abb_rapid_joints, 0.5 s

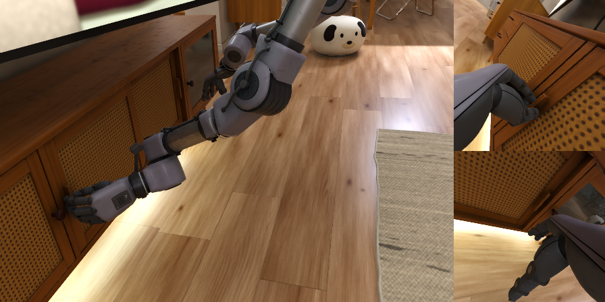R joints 41 -20 27 145 37 -149, 620 63 353, 0 0 -100, 100 0 0, 96, tips 15 -12 123, 26 105 124, 5 106 125, -16 106 122, -40 102 103. L joints 7 28 49 108 48 23, 427 680 371, 85 49 -20, 50 -86 0, 9, tips 15 -34 125, 21 -58 126, 5 -58 126, -12 -57 122, -30 -58 109. Torso joints 97. Base. Camera -366 896 895, 65 -57 -50, -69 -72 -7
T_ROB_R: MoveAbsJ [41.5,-19.9,26.8,145.3,36.7,-149.4], vmax, fine, tool0;
T_ROB_R: g_MoveTo 96.0;
T_ROB_R: Set_thumb [15.0,-12.0,123.1];
T_ROB_R: Set_index [25.9,105.4,124.4];
T_ROB_R: Set_middle [5.0,106.3,125.3];
T_ROB_R: Set_ring [-16.1,106.2,121.7];
T_ROB_R: Set_little [-39.7,102.0,103.2];
T_ROB_L: MoveAbsJ [7.4,27.7,48.8,107.6,48.4,23.4], vmax, fine, tool0;
T_ROB_L: g_MoveTo 8.9;
T_ROB_L: Set_thumb [15.4,-33.7,124.6];
T_ROB_L: Set_index [21.4,-57.6,125.9];
T_ROB_L: Set_middle [5.0,-57.6,126.1];
T_ROB_L: Set_ring [-11.6,-56.6,121.9];
T_ROB_L: Set_little [-30.3,-57.6,109.4];
Set_torso [96.8];
Set_base [0.0,0.0,0.0];

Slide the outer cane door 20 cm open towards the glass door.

T_ROB_R: MoveAbsJ [41.6,-19.6,26.8,145.8,36.7,-149.8], vmax, fine, tool0;
T_ROB_L: MoveAbsJ [8.1,25.4,50.6,107.4,50.3,20.9], vmax, fine, tool0;
T_ROB_L: g_MoveTo 0.0;
T_ROB_L: Set_thumb [16.3,-50.4,119.0];
T_ROB_L: Set_index [20.4,-46.4,121.4];
T_ROB_L: Set_middle [5.0,-51.2,122.9];
T_ROB_L: Set_ring [-11.4,-49.9,120.7];
T_ROB_L: Set_little [-29.0,-51.6,109.4];
Set_base [0.1,0.1,0.0];
